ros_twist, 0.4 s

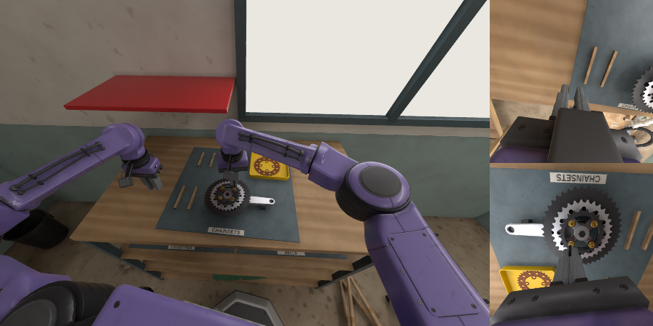R 486 140 119, 0 1 -100, -33 94 1, 4. L 398 406 123, 0 0 -100, 13 -99 0, 16. Base. Head 13 46. Camera 129 18 597, 68 15 -72, 22 -98 0

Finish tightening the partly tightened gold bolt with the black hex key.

right_twist: {linear: {x: -0.037, y: -0.010, z: 0.006}, angular: {x: 0.00, y: -0.01, z: 2.09}}
right_gripper: {position: 0.000}
left_twist: {linear: {x: 0.000, y: 0.000, z: 0.000}, angular: {x: 0.00, y: 0.00, z: 0.00}}
left_gripper: {position: 0.016}
cmd_vel: {linear: {x: 0.000, y: 0.000}, angular: {z: 0.000}}
head: {pan: 0.00, tilt: 0.00}
